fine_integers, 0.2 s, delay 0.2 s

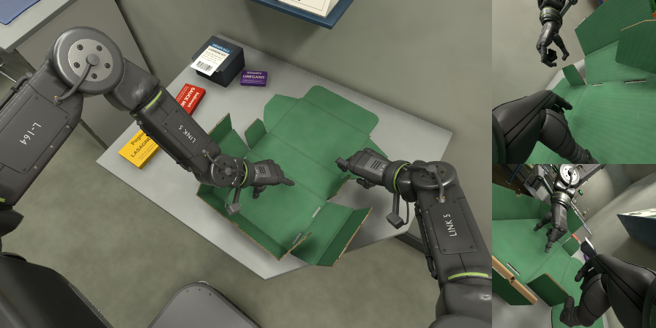R 620 -126 89, 15 23 -96, 3 97 24, 16, tips 14 19 91, 14 60 91, 5 37 62, -8 34 56, -18 32 50. L 511 11 30, 11 -9 -99, -79 59 -14, 60, tips 13 11 103, 12 -87 105, 5 -37 63, -8 -34 55, -18 -33 50. Base. Camera 267 -164 751, 32 34 -89, 61 -79 -8
62002,-12563,8874,699,29767,3532,1619,1361,1940,9086,1398,5981,9086,541,3656,6207,-840,3357,5596,-1787,3234,5010,51054,1101,2974,-13797,27514,-2018,5975,1287,1051,10321,1248,-8686,10452,542,-3684,6275,-844,-3354,5534,-1802,-3286,5046,0,0,0

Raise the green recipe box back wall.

62010,-12629,8803,701,29736,3471,1609,1367,1877,9036,1406,6008,9188,462,3646,6213,-878,3373,5595,-1763,3222,5002,51460,90,2674,-18277,25295,-709,5995,1287,1083,10362,1284,-8791,10394,543,-3679,6314,-863,-3366,5459,-1787,-3288,5080,3,-2,-2
